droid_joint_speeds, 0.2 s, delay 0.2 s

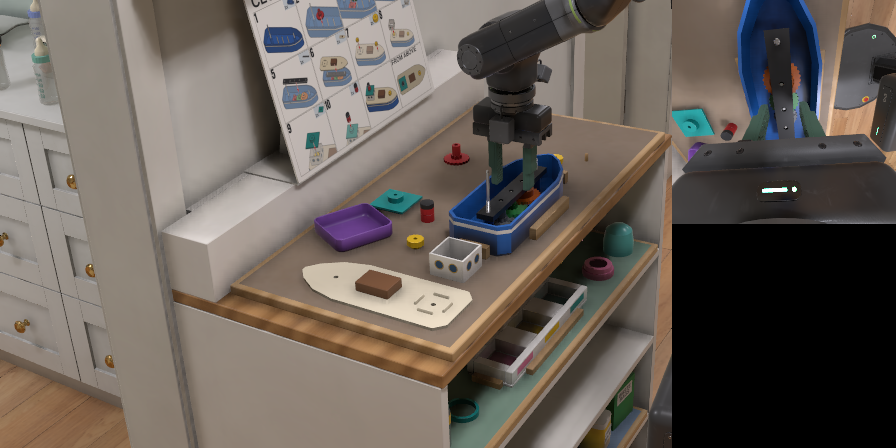R joints 18 27 93 0 60 80, 454 -193 86, -1 0 -100, -99 13 1, 42. Torso joints 366. Base. Camera -49 1303 857, 43 -77 -47, -89 -44 -8

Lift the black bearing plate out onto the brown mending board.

[0.00, 0.03, 0.01, 0.00, -0.04, 0.00, 0.61, 0.000, 0.000, 0.000, 0.00]
